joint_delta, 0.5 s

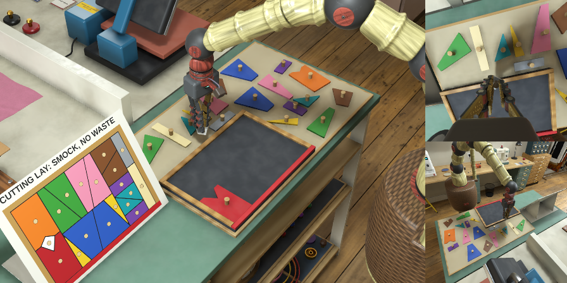R joints -21 31 24 69 0 55 27, 679 253 100, 1 0 -100, -10 -99 0, 13. Torso joints 243. Base. Camera -300 1231 1354, 50 -52 -69, -73 -69 -1

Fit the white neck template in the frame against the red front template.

R424438526569505471937488 B500500500
